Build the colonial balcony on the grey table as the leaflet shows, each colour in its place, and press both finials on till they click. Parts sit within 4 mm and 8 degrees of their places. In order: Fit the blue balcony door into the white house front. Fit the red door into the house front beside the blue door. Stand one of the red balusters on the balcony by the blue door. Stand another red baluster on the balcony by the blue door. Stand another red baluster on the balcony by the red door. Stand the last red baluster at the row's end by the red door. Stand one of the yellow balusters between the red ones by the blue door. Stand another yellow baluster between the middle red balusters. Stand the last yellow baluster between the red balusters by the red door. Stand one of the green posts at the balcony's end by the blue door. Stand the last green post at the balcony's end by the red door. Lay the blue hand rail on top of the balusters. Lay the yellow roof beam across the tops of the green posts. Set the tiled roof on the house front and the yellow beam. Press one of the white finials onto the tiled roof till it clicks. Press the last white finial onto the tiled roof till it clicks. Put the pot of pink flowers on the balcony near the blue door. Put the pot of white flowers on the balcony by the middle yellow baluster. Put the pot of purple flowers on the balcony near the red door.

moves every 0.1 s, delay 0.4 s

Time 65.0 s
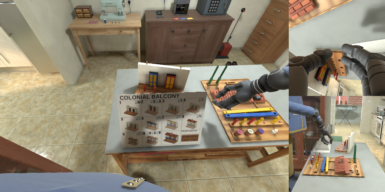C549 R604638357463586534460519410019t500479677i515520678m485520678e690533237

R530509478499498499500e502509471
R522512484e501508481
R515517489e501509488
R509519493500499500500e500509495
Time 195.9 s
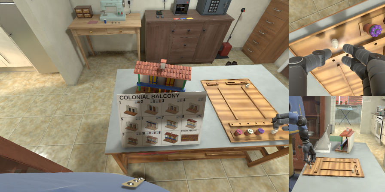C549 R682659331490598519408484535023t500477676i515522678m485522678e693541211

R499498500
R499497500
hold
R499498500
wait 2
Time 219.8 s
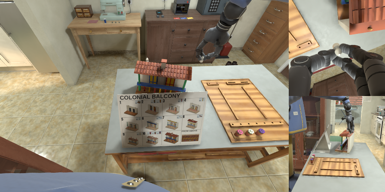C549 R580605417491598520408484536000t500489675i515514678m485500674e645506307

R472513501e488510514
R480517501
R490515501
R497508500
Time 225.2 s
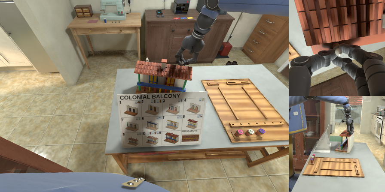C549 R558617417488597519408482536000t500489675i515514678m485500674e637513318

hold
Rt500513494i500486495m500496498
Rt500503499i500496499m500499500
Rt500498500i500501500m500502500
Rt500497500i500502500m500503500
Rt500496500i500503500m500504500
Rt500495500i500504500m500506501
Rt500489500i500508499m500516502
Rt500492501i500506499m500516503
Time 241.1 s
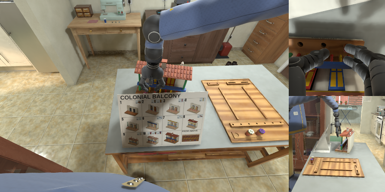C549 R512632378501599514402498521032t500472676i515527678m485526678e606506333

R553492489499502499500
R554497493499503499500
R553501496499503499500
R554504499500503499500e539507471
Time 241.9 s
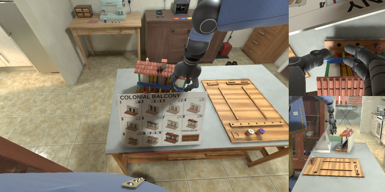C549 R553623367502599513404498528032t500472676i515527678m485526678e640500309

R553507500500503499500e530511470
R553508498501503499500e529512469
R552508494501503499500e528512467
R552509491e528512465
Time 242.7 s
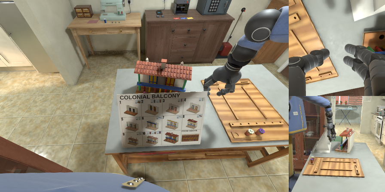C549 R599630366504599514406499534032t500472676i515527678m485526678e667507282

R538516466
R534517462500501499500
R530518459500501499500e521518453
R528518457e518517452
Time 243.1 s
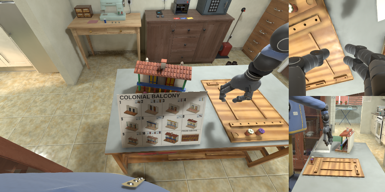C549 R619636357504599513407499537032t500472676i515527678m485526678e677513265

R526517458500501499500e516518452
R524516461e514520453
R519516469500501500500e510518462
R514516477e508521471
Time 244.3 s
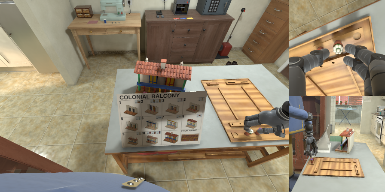C549 R642656325505599513408499539032t500472676i515527678m485526678e691533228

R499519501
R499514500
R499507499
hold
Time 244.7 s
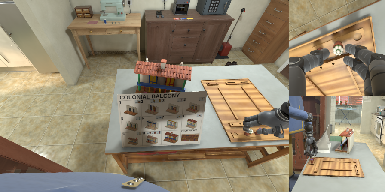C549 R642660326505599513408500539032t500472676i515527678m485526678e691535230

hold
hold
hold
Rt500508500i500491500m500492500
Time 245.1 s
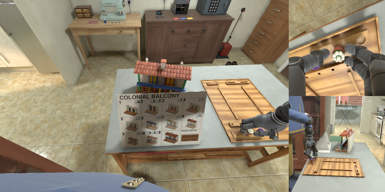C549 R642664326505599513408499539032t500472676i515527678m485526678e691537230

Rt500511500i500488500m500488500
Rt500504500i500497500m500497500
Rt500502499i500498499m500498499
Rt500505498i500496498m500497498
Rt500507498i500494498m500495498
Rt500506498i500495498
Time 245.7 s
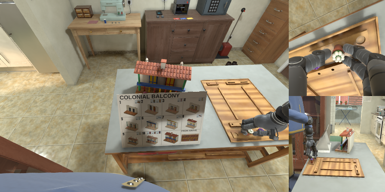C549 R642664326505599514408499539019t500478677i515520679m485520679e691537230

R498497500t500507497i500494498m500494498
R498491500
R499482500t500507498
R494477506i500494498
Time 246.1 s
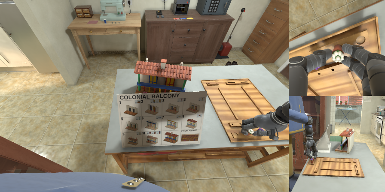C549 R642664326505599514408499539019t500479676i515520678m485520678e691537230

R485476516e495484519
R476476527e491481536
R470474535499499499500
R466473538
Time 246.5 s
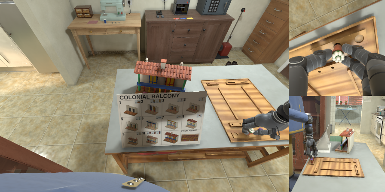C549 R642660326505599514408499539018t500479676i515520678m485520678e691535230

R465473539500499500500
R464474537e482483545
R463474536500499500500e480481544
R459474534500498500500e478482543
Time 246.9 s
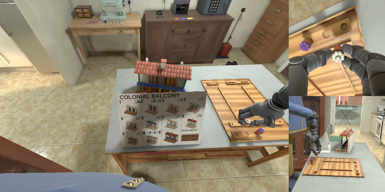C549 R632650338506599513408500539018t500479676i515520678m485520678e686526248

R455476531e477485542
R452477527501498500500e476485540
R450480522501498500500e475486538
R448482517500498500500e474488537
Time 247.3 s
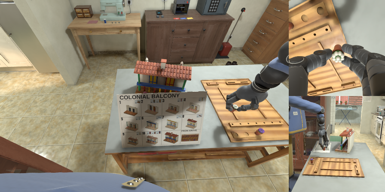C549 R617639354506599513407500537018t500479676i515520678m485520678e677518268

R445483514500497501500e472490536
R444485510500497500500e472490534
R443487507501497500500e465480533
R442489504500497500500e461472531
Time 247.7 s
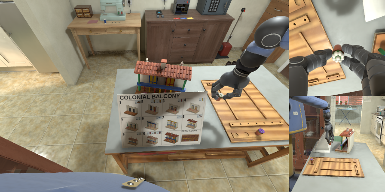C549 R597631365505599514406500535018t500479676i515520678m485520678e666511285

R442489502500497501500e462478529
R442490501500497501500e465489529
R443490501500497501500e465494529
R443493502500497500500e464496529
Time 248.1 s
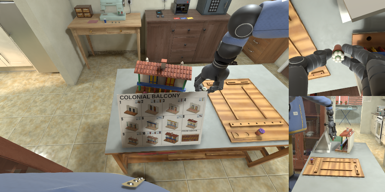C549 R574625369505599514405500531018t500479676i515520678m485520678e650501300

R442495504500497500500e460499530
R442502507500497501500e459505531
R445510511500497501500e459510531
R457523516500497500500e465518530
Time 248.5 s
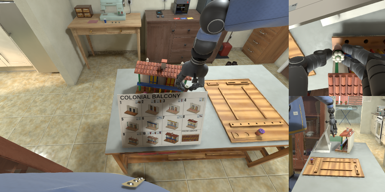C549 R550622370504599514404500527018t500479676i515520678m485520678e633496313

R473535521501497500500e476529526
R489544524501498501500e486535521
R500547525e494536516
R505544522e499534512
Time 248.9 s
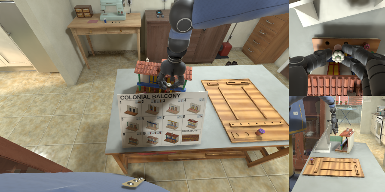C549 R527624373504599514403500523018t500479676i515520678m485520678e615499326

R505539518501499500500e502535510
R504530512e506534507
R502521505
R501513501
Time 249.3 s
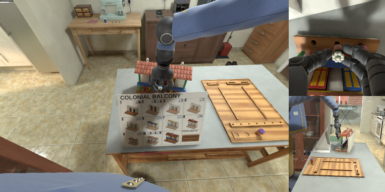C549 R523643383503599514402500521018t500479676i515520678m485520678e610513334

hold
hold
hold
R499500500
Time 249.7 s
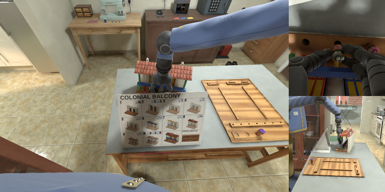C549 R524655388503599514402500520018t500479676i515520678m485520678e611523336

R499503500499500501500
R499505500497500501500
R500505500
R499504500
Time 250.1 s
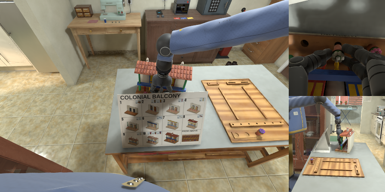C549 R524656388503599515402500520018t500479676i515520678m485520678e611523336

R499504499
R499505499
R499505500
R499505500
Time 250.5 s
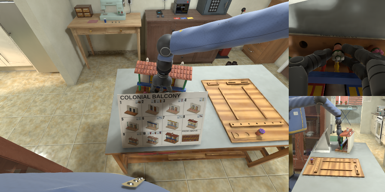C549 R524658388502599512402500520018t500479676i515520678m485520678e611525337

R499505500
R499504499500500500500
hold
R499500499
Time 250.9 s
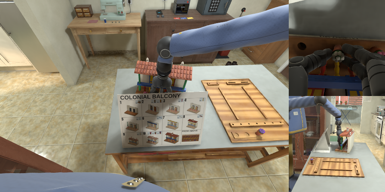C549 R524660388502599512402500520018t500479676i515520678m485520678e611527337

hold
hold
Rt500505498i500496499m500496499
Rt500501500i500499500m500499500
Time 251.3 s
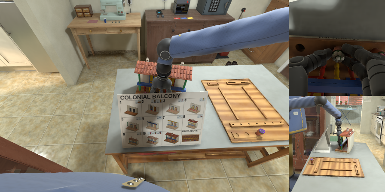C549 R524662388502599512402499520018t500479676i515520678m485520678e611528337

Rt500499500i500501500m500501500
Rt500498500i500502500m500502500
Rt500497500i500503500m500503500
Rt500495500i500505500m500505500
hold
Rt500497500m500503500
hold
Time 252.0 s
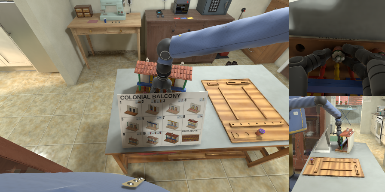C549 R524662388502599512402499520023t500477676i515522678m485522678e611528337

hold
R499496500
R499486500
R499473498e503482495
R500459492e506472491
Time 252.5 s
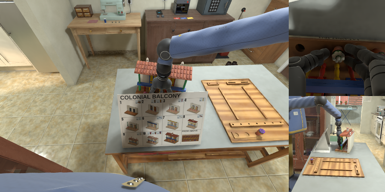C549 R524662388502599512402499520031t500472676i515526678m485526678e611528337

R501451486e508468488
R502448479e511468485
R504450474e514468482
R508451472e518469479
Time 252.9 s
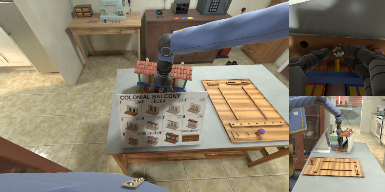C549 R525652386502599512402499520032t500472676i515526678m485526678e612521335

R514453472e522471476
R527462475e530477472
R540472479e538484467
R549484483e543493465
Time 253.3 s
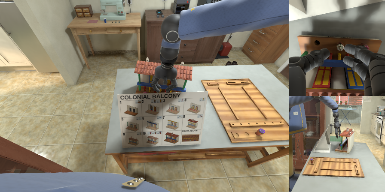C549 R527631377502599513402499520032t500472676i515526678m485526678e619506327

R553494487e544500465
R555500491500500499500e543505466
R555504494e541509466
R554507495e538511467
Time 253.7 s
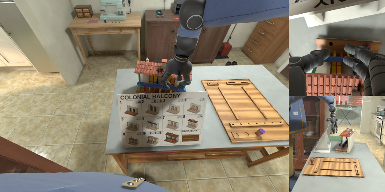C549 R543619368502599513402499520032t500472676i515526678m485526678e634498314

R555509496e537512466
R555509496e535514466
R554509495e534514464
R554508495501500499500e530513464
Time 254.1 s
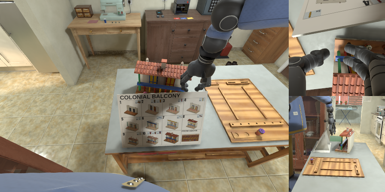C549 R566620365502599513402499520032t500472676i515526678m485526678e651501299

R555508495e529513463
R555509493e527514463
R553510491e525514463
R552512488e524514462
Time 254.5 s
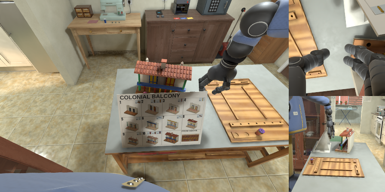C549 R590625364502599513402499519032t500472676i515526678m485526678e665506284

R551513485e523517462
R550514480501500499500e522518459
R547515476e521518457
R543517471e519518456
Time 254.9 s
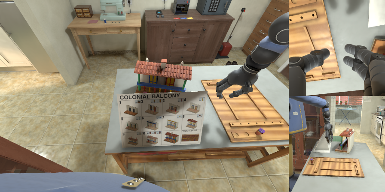C549 R613630360502599513402499519032t500472676i515526678m485526678e675511268

R541519468e518520455
R537520464e516522454
R535519462e514521452
R532519461e512521452
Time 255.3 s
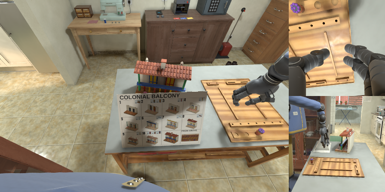C549 R634637351502599514402499519032t500472676i515526678m485526678e684518250

R530518464e509520456
R524518471
R516518479e505522474
R508515489e504522485
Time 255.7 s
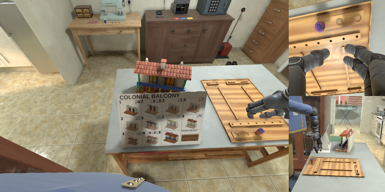C549 R649646336502599514402499519032t500472676i515526678m485526678e690527230

R502513496
R499506500
hold
R499499499
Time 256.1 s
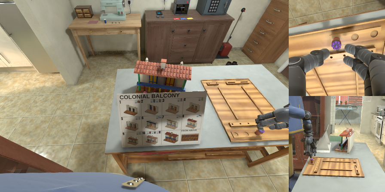C549 R657654327502599514402499519032t500472676i515526678m485526678e692535219

hold
R499501499
R499509500
R499517500501501499500
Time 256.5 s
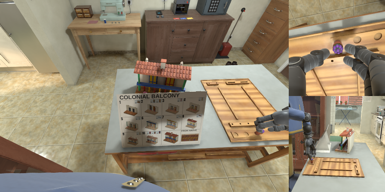C549 R657656326502599514402499519032t500472676i515526678m485526678e692536219

R499518500
R499514499
R499506500
hold
